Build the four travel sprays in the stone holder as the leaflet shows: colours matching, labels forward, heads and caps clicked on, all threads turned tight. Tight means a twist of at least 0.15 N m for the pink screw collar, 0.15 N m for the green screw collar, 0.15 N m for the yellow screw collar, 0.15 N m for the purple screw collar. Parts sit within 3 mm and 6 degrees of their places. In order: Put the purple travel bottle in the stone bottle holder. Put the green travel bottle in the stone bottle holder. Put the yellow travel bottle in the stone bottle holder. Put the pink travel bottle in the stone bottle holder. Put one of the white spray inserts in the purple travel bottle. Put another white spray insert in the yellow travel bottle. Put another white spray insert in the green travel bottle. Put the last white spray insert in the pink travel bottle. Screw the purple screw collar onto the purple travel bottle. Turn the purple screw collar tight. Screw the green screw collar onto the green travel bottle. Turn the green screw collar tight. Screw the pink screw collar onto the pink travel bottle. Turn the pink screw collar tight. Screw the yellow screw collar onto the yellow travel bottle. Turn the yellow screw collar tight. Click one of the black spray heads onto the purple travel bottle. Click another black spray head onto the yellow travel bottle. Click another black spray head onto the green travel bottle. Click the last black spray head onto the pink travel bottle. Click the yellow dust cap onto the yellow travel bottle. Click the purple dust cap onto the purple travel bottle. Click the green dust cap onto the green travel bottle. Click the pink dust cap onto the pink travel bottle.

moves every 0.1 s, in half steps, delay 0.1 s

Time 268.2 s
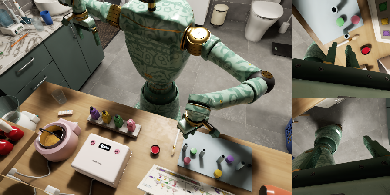C552 R421632448500600501416500554110e384597507 L548668325499600500412499453023e612621363

L627500458499508498500
L625500459499508498500
L627500458499508498500
L627500458500506500500
L624502459500506500500
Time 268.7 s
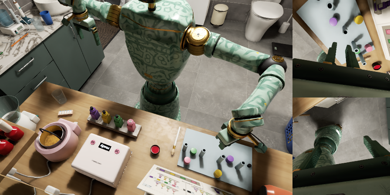C552 R421632448500600501416500554110e384597507 L582668313500600500408500460023e622615374

L610520464
L593538468499504498500
L564542477
L538536486
L517520494
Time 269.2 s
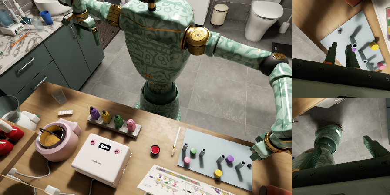C552 R421632448500600501416500554110e384597507 L607676304499600501407500463023e622616375

L506506498
hold
hold
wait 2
L499500503
L497500503
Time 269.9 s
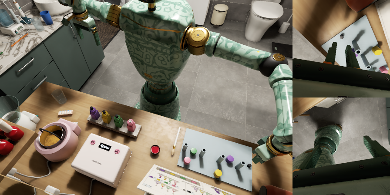C552 R421632448500600501416499554110e384597507 L608677304500600500407500463023e622616375

hold
hold
hold
L501510497
L501522496
L501540497
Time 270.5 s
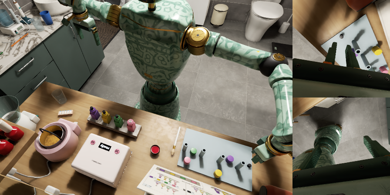C552 R421632448500600501416500554110e384597507 L608679304500600500407500463023e622616374

L500556500
L500564500
L500562500
L500548500
L498530501
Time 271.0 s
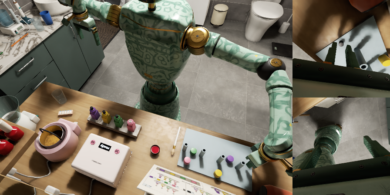C552 R421632448500600501416500554110e384597507 L608694303500600500407500463023e620620372

L501512502
hold
hold
L500498500500500500476
hold
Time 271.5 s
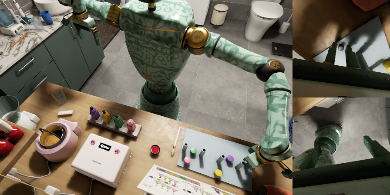C552 R421632448500600501416500554110e384597507 L608697304500600500407500463021e620620371

L500500500
hold
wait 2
L501482502
L501458502
L500430500
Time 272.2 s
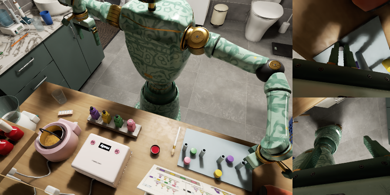C552 R421632448500600501416499554110e384597507 L608694303500600500407500463013e621619372

L496408501
L483400506
L464406513
L440434522
L415464531
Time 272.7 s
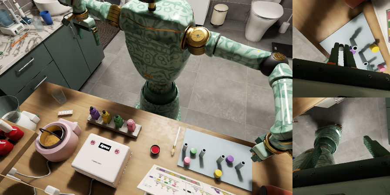C552 R421632448500600501416499554110e384597507 L603671305500600499407500463013e623615375

L394484536
L381494541
L376500545
L376502545
L376502545501500502500e468520458
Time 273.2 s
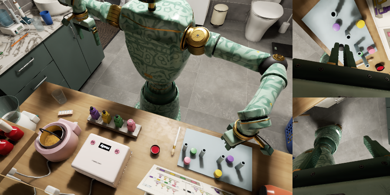C552 R421632448500600501416499554110e384597507 L577668315501600500407500463013e621616372

L376500545
L376498545
L376500545
L378500544
L378500544
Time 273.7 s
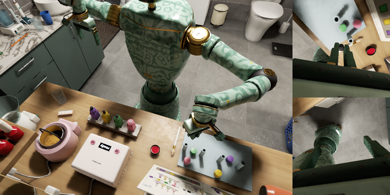C552 R421632448500600501416499554110e384597507 L540668328501600500407500463013e603624356

L378500544
L378498544
L380498544
L380500544
L380500546499500503500
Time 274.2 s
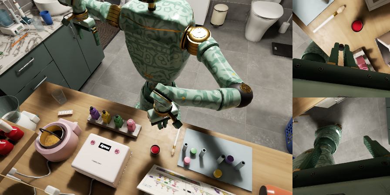C552 R421632448500600501416499554110e384597507 L508668340501600500407501463013e575626344

L382498545
L395498538
L412500532
L440500522
L464500513
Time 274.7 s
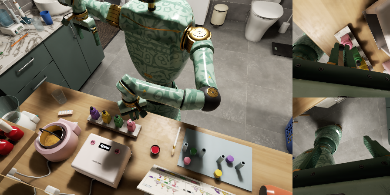C552 R421632448500600501416499554110e384597507 L482668350501600500407501463013e552624342

L485500505
hold
hold
hold
hold
hold
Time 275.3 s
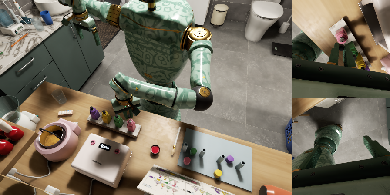C552 R421632448500600501416500554110e384597507 L477668351500600500407500463013e548624343

L503498501
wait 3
L502504495
L505510490
L505512490
L502510493
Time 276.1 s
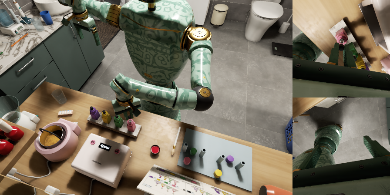C552 R421632448500600501416500554110e384597507 L478669350500600500407500463013e549626343

L501508497
L500506500
L501504502
L501502502
L500504500
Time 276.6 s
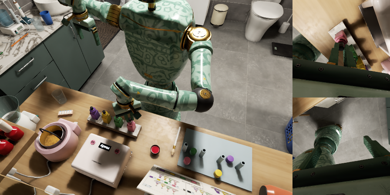C552 R421632448500600501416500554110e384597507 L478671350500600500407500463013e549627343

L500504500
hold
hold
L500502500
L500504500500500500511
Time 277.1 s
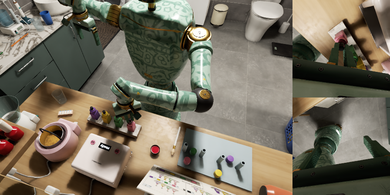C552 R421632448500600501416500554110e384597507 L477672349500600500407500463013e549628343

hold
hold
L503498501
L503496501
L500488500
